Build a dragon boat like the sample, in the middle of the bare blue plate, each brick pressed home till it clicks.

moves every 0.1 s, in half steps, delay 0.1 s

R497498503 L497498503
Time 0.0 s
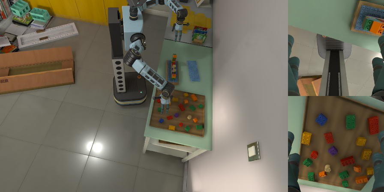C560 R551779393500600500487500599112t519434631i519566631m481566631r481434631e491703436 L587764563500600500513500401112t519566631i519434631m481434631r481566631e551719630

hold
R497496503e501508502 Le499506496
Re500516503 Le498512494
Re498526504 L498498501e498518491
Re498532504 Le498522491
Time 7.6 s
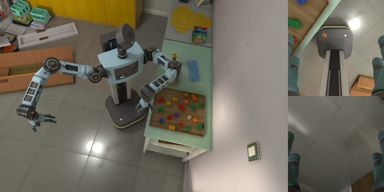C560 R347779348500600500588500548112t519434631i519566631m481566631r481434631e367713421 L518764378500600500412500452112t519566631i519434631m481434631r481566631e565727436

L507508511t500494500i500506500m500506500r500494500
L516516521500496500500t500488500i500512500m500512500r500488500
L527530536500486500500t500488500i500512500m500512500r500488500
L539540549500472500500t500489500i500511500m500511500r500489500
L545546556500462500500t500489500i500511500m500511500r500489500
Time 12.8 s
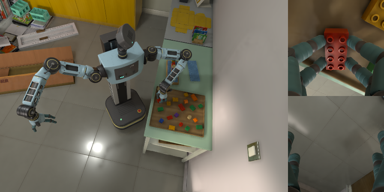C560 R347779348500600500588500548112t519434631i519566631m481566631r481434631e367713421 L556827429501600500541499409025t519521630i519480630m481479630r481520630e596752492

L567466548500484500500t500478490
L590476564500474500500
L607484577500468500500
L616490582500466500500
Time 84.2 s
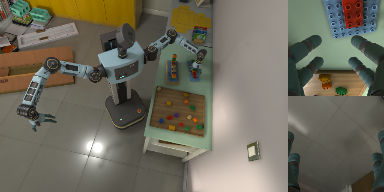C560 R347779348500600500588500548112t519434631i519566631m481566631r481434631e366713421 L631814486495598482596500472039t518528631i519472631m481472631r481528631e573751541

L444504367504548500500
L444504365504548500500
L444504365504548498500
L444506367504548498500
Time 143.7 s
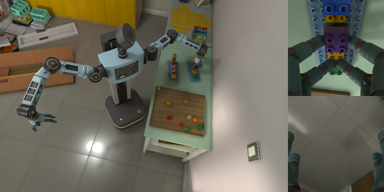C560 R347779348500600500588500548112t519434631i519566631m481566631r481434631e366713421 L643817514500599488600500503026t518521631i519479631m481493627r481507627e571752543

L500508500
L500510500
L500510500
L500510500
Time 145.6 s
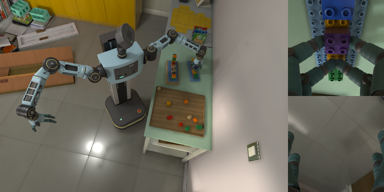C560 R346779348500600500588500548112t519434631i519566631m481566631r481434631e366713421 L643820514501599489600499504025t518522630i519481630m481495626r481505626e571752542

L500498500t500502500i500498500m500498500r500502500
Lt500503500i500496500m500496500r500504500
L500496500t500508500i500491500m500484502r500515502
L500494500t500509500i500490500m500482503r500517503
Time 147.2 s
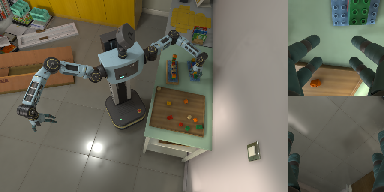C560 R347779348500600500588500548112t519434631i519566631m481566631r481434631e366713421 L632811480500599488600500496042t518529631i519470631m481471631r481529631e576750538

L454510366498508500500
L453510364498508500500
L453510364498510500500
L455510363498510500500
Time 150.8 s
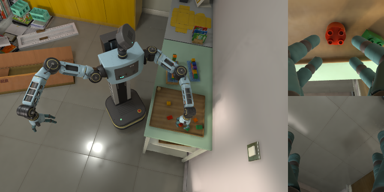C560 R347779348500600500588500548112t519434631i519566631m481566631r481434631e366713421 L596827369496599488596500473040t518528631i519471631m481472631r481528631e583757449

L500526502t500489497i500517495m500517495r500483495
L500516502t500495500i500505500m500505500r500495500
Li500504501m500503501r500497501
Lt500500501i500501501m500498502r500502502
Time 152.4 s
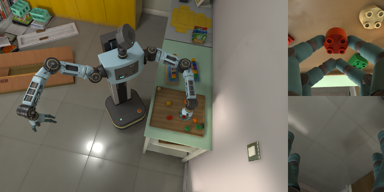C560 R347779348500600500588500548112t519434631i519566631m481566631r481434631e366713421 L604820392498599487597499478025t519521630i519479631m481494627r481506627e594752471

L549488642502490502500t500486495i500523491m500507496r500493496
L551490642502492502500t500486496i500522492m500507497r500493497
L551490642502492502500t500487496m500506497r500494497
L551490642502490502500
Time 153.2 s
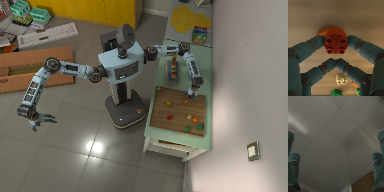C560 R347779348500600500588500548112t519434631i519566631m481566631r481434631e366713421 L620817434499599487599499487026t519521630i519479631m481494627r481506627e592750512

L551490640502490502500
L549490640502490500500
Re500498500 L549488640500492500500t500489496i500518493m500503498r500497498e453502579
L549488640500490500500t500490497i500517494m500502499r500498499
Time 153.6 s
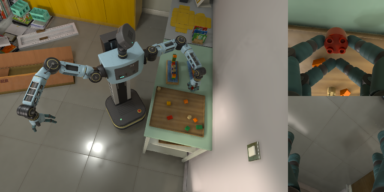C560 R347779348500600500588500548112t519434631i519566631m481566631r481434631e366713421 L628816457499599487600500493026t519521631i519479631m481494627r481506627e585749526

L549488640500490500500m500501499r500499499
L549490640502490500500m500502499r500498499
L549490636502490500500
L546492632502492500500
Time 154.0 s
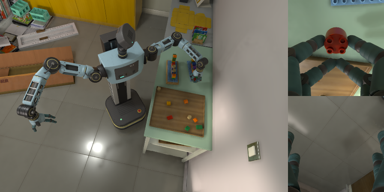C560 R347779348500600500588500548112t519434631i519566631m481566631r481434631e366713421 L636814480500599487600500498026t519521631i519479631m481493627r481507627e578750536

L543494625502492500500e472502527
L538500607e482504518
L530504586500494500500e487508511
L519512556
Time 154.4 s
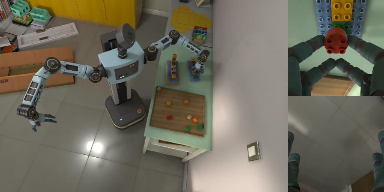C560 R347779348500600500588500548112t519434631i519566631m481566631r481434631e367713421 L642813498500599487600500502026t519521631i519479631m481493627r481507627e575750539

L511518531
L505518514502500498500
L502514504
L500508500
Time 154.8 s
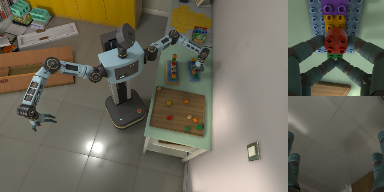C560 R347779348500600500588500548112t519434631i519566631m481566631r481434631e366713421 L644816502501599487600500503026t519521631i519479631m481493627r481507627e575751539

hold
hold
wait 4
L498500498
hold
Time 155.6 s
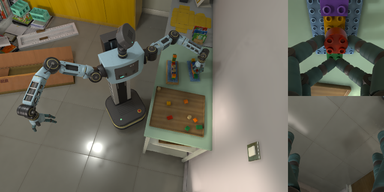C560 R347779348500600500588500548112t519434631i519566631m481566631r481434631e366713421 L644817502501599488600499503026t519521631i519479631m481493627r481507627e575751539

hold
hold
L498502502
L496504502500498500500
L496508502
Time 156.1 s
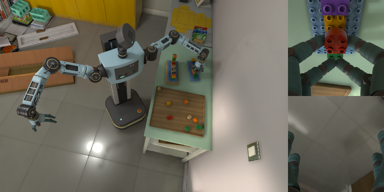C560 R347779348500600500588500548112t519434631i519566631m481566631r481434631e366713421 L644817502501599488600499503026t519521631i519479631m481493627r481507627e574751540

L496510500
L498510500
L500510500
L500510500
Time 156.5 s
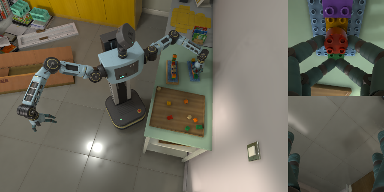C560 R347779348500600500588500548112t519434631i519566631m481566631r481434631e366713421 L643819502501599488600500504026t519521631i519479631m481493627r481507627e574751540

L500510500t500489497i500518494m500503499r500497499
hold
hold
hold
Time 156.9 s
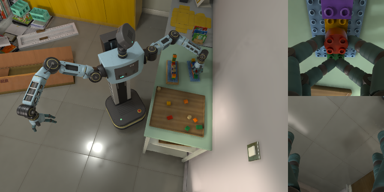C560 R347779348500600500588500548112t519434631i519566631m481566631r481434631e366713421 L643819502501599488600499504026t519521631i519479631m481493627r481506627e575751539

L500510500t500487496i500522492m500507497r500493497
L500516500t500479491i500533483m500518489r500482489
L500522500t500473488i500540477m500524484r500476484
L500524502i500540476r500476483
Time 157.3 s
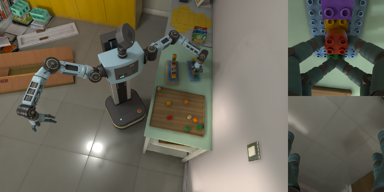C560 R346779348500600500588500548112t519434631i519566631m481566631r481434631e366713421 L643821502501599488600499504024t519521630i519480630m481495626r481505626e575751539

L500520500m500523484r500477484
hold
Lt500473487i500538478
hold
hold
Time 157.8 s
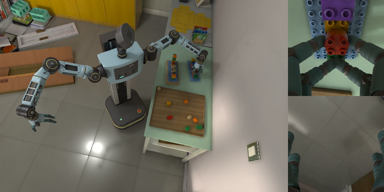C560 R346779348500600500588500548112t519434631i519566631m481566631r481434631e366713421 L643821502502599489600499504024t519521630i519480630m481495626r481505626e575750539

L500510502t500486495i500521492m500512493r500488493
L498502502t500500501i500501500m500500501r500499500
L500498502t500502500i500498500m500498500r500502500
L500496500t500503500i500496500m500496500r500504500
Lt500508500i500491500m500485501r500516502
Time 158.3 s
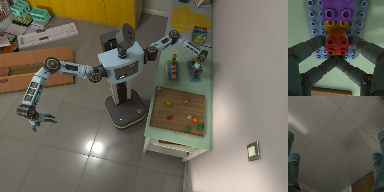C560 R347779348500600500588500548112t519434631i519566631m481566631r481434631e366713421 L643821502501599488600499504030t519524630i519478630m481492627r481507627e575750539

L498494500t500509500i500490500m500482503r500518503
L498484500t500504501i500494501m500484503r500517503
L498470498i500498500m500489502r500511502
L491456491i500501500
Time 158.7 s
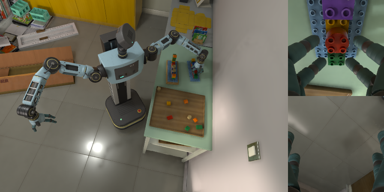C560 R347779348500600500588500548112t519434631i519566631m481566631r481434631e366713421 L643818502501599488600499504045t519531631i519470631m481475630r481526630e574750540

L480448478t500499500i500501500m500496501r500504501e491500509
L458454454502500502500e487500511
L437468427502502502500e491498509
L419486407504502502500e494496505
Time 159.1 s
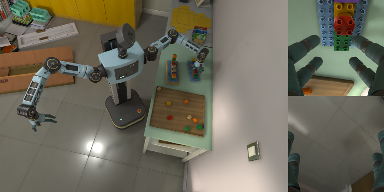C560 R347779348500600500588500548112t519434631i519566631m481566631r481434631e367713421 L638811495501599489600500504043t519530631i519470631m481471631r481529631e572750541

L410500396504502502500e500496500
L404508390504502502500e509496493
L401512388504502502500e519498484
L400516389504502502500e526500472
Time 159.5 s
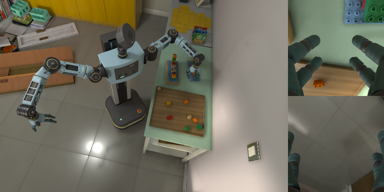C560 R347779348500600500588500548112t519434631i519566631m481566631r481434631e366713421 L623811478501600492600499503043t519530631i519471631m481471631r481529631e573749541

L401516388504502502500e537502465
L401516388504502502500
L402516388504502502500
L402516388504502502500
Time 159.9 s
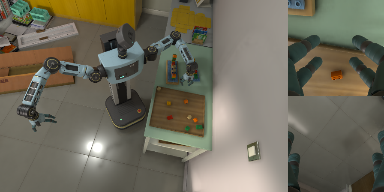C560 R347779348500600500588500548112t519434631i519566631m481566631r481434631e367713421 L607814460501600495600499502043t519530631i519471631m481471631r481529631e580749534

L401516386504502502500
L402514388
L402514388504502502500
L404514392
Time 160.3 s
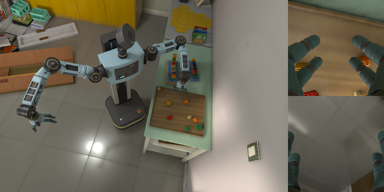C560 R347779348500600500588500548112t519434631i519566631m481566631r481434631e367713421 L591816442501600498600499501043t519530631i519471631m481471631r481529631e590750519

L408514398504502502500
L420512411e530506387
L433508426e519502404
L451506446
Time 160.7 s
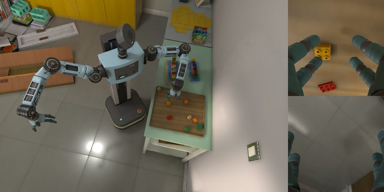C560 R347779348500600500588500548112t519434631i519566631m481566631r481434631e367713421 L578818426500600500600500500043t519530631i519471631m481471631r481529631e595751500

L467504465
hold
hold
L498500500
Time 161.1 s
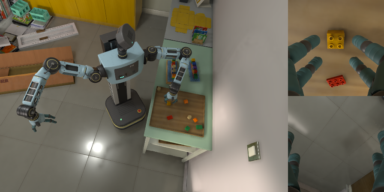C560 R347779348500600500588500548112t519434631i519566631m481566631r481434631e367713421 L574819422500600500600500500043t519530631i519471631m481471631r481529631e596751494

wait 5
L502500504
hold
hold
hold
L502504496
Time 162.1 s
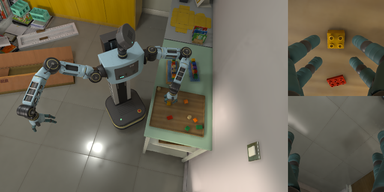C560 R347779348500600500588500548112t519434631i519566631m481566631r481434631e367713421 L574819422500600500600500500043t519530631i519471631m481471631r481529631e596751494

L501512486
L500526478
L498538474502502500500
L500546480
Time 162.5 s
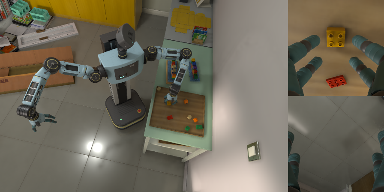C560 R347779348500600500588500548112t519434631i519566631m481566631r481434631e367713421 L574823419500600500600500500043t519530631i519471631m481471631r481529631e596753490

L499546488t500494500i500505500m500506500r500494500
L500538498t500497500i500503500m500504500r500496500
L500528502t500489497i500517496m500517495r500482495
L500516502t500495500i500504500m500505500r500495500
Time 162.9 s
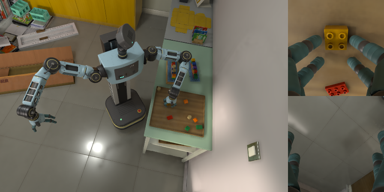C560 R347779348500600500588500548112t519434631i519566631m481566631r481434631e367713421 L574829417500600501600500499032t519524630i519476630m481477630r481523631e596755487

L500508502i500503501m500503501r500496501
Lt500500501m500499501r500501501
Lt500490496i500518494m500516494r500484494
Lt500480491i500532484m500530485r500470484
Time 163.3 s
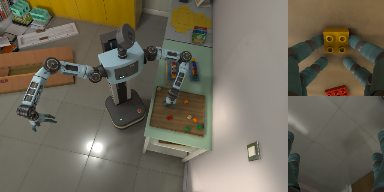C560 R347779348500600500588500548112t519434631i519566631m481566631r481434631e367713421 L574830417500600501600500499027t519522631i519478631m481483630r481516630e596755487

L500498502t500476489i500537479m500532481r500468481
L500486502t500478490i500534481m500519488r500481488
L502474504t500478491i500535482m500518490r500482490
L514462517t500479492i500534483m500517491
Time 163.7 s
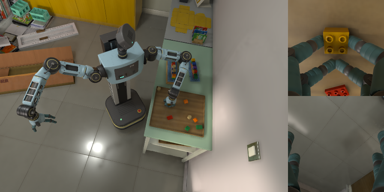C560 R347779348500600500588500548112t519434631i519566631m481566631r481434631e367713421 L574829417500600501600500499025t519520629i519479630m481495625r481505625e596755487

L529458533i500533484r500483491
L555460557t500480492i500532484m500516491r500484491
L573466576500498500500t500481493i500531485m500515492r500485492
L589474592i500530486m500514492r500486492
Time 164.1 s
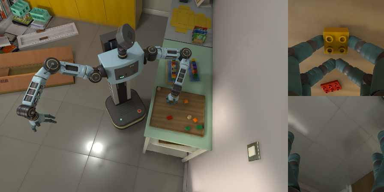C560 R347779348500600500588500548112t519434631i519566631m481566631r481434631e367713421 L581822424500600500600500499025t519521630i519479630m481494626r481505626e596752498

L595480600500498500500t500482494i500529487m500513493r500487493
L598484604500498500500
L598484604t500483494i500528487r500488493
L598486604i500527488m500512494r500488494
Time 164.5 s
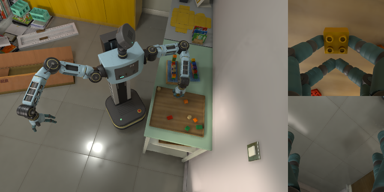C560 R347779348500600500588500548112t519434631i519566631m481566631r481434631e366713421 L596819440500600500600500500025t519521630i519479630m481494626r481505626e591750515

L598486604502498500500m500511494r500489494
L598486604t500484495i500526489m500511495e464496566
Re498504500 L598486604r500490495e465500557
L598486604m500510495
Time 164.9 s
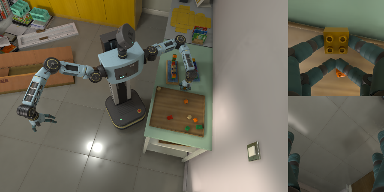C560 R347779348500600500588500548112t519434631i519566631m481566631r481434631e367714421 L612817457499600500600501501025t519521630i519479630m481494627r481505626e585749527

L598486604500498498500t500485495i500525490
L598486604
L598488602t500486496i500524491m500508496r500492496
L593488598502498498500i500523491
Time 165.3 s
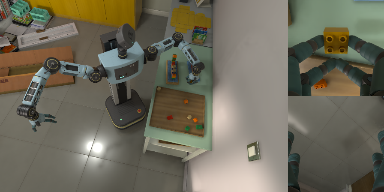C560 R347779348500600500588500548112t519434631i519566631m481566631r481434631e366714421 L628815473499600500600501502025t519521630i519479631m481494627r481505627e581749532

L587492591e498502504
Re504494498 L573496576i500522491m500507496r500493496e502506498
L558504561t500487496i500521492m500506497r500494497
L538510541
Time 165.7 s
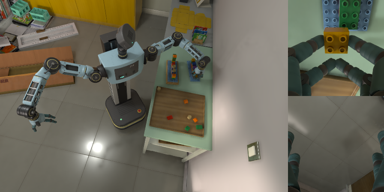C560 R347779348500600500588500548112t519434631i519566631m481566631r481434631e367713421 L641814487500600500600500503025t519521630i519479631m481494627r481506627e581749533

L522518522t500488496i500520492m500505497
L509516509r500495497
L502512502
L500506500500498500500
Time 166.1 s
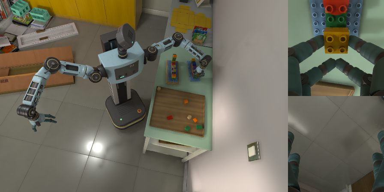C560 R347779348500600500588500548112t519434631i519566631m481566631r481434631e367713421 L644817490500600500600500503026t519521630i519479631m481493626r481506626e582749532

Lt500487496i500522491m500507497r500493497
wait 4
L498500500
hold
L498500500
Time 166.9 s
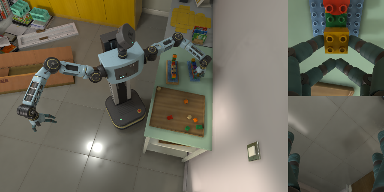C560 R347779348500600500588500548112t519434631i519566631m481566631r481434631e367713421 L644817489500600500600500503026t519521630i519479631m481494627r481506627e582749532

Li500521492m500506497r500494497
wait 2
L498502502500502500500
L498504502
L498508502
L498510500
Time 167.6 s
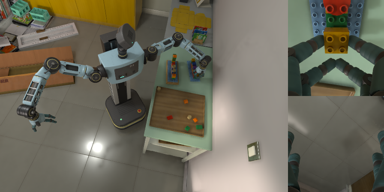C560 R347779348500600500588500548112t519434631i519566631m481566631r481434631e367713421 L643818489500600500600500503026t519521630i519479631m481494627r481506627e582749532

L500510500
L500510500
L500508502
L498508502
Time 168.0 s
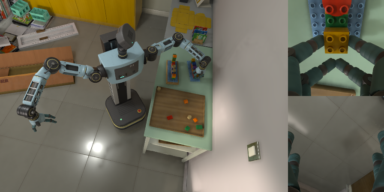C560 R347779348500600500588500548112t519434631i519566631m481566631r481434631e367713421 L644820489500600500600500503026t519521630i519479631m481494627r481506627e582749531

L498506500
hold
hold
L500510502t500485495i500525489m500510495r500490495
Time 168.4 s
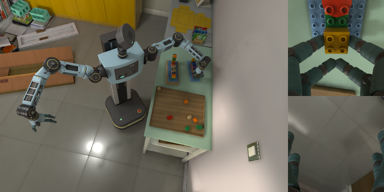C560 R347779348500600500588500548112t519434631i519566631m481566631r481434631e367713421 L643820489500600501600500503025t519521630i519479631m481494627r481506627e582749531

L500516502t500476490i500536480m500521487r500480487
L500522504t500474488i500539477m500523484r500477484
L500526504m500523484
hold
